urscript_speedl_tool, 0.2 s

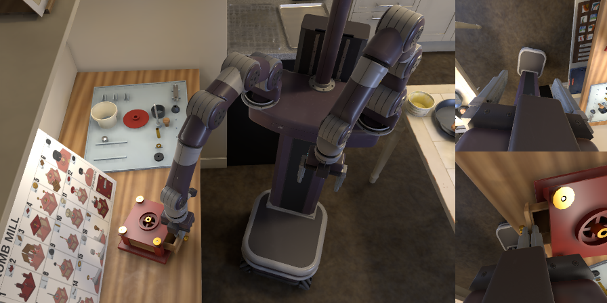R -155 1209 617, -1 100 -1, -95 -1 32, 7. L 265 956 653, 0 100 0, -95 0 30, 94. Base. Camera 1292, 0 78 62, 100 0 0

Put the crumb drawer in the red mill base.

speedl(in_tool([0.000, 0.039, 0.010, 0.00, 0.00, 0.00]), a=5) # right
rq_move(255) # right
speedl(in_tool([0.000, 0.000, 0.000, 0.00, 0.00, 0.00]), a=5) # left
rq_move(0) # left
set_base([0.000, 0.000, 0.00])
